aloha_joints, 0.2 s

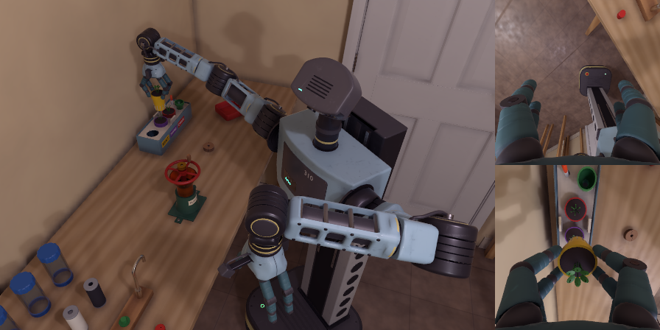R joints 124 87 -95 43 -112 111 -3, 277 -740 1067, 0 0 -100, -70 71 0, 42, tips 18 -29 131, 19 29 131, -19 29 131, -19 -29 131. L joints -18 134 44 100 -45 98 -52, 402 254 1195, 0 0 -100, 0 -100 0, 112, tips 19 66 131, 19 -66 131, -19 -66 131, -19 66 131. Torso joints 679. Base. Camera 637 596 1890, -37 -64 -67, -87 50 1
[-0.312, 2.336, 0.775, 1.753, -0.791, 1.706, -0.910, 1.00, 0.019, 0.066, 0.131, 0.019, -0.066, 0.131, -0.019, -0.066, 0.131, -0.019, 0.066, 0.131, 2.171, 1.525, -1.650, 0.748, -1.948, 1.935, -0.053, 0.37, 0.018, -0.029, 0.131, 0.019, 0.029, 0.131, -0.019, 0.029, 0.131, -0.019, -0.029, 0.131, 0.679, 0.000, 0.000, 0.000]

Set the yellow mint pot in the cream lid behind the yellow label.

[-0.319, 2.345, 0.776, 1.747, -0.790, 1.704, -0.911, 1.00, 0.019, 0.066, 0.131, 0.019, -0.066, 0.131, -0.019, -0.066, 0.131, -0.019, 0.066, 0.131, 2.166, 1.515, -1.654, 0.730, -1.942, 1.928, -0.058, 0.24, 0.018, -0.022, 0.130, 0.019, 0.016, 0.128, -0.019, 0.016, 0.128, -0.019, -0.017, 0.128, 0.679, -0.012, 0.015, 0.059]
